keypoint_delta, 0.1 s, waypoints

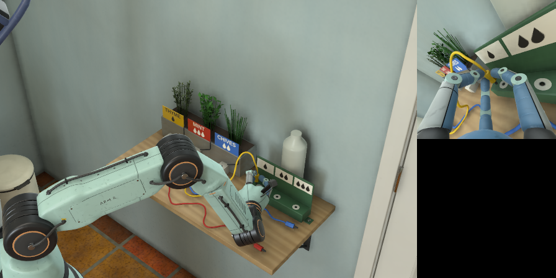R 140 1207 1352, 14 10 98, 35 92 -14, 11, tips 0 -13 146, 14 10 147, -10 3 144. Base. Camera 1290, 0 62 79, 100 0 0

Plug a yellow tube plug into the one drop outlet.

R501507510510503497503485501t500506497i487491493m506499498 B501500500
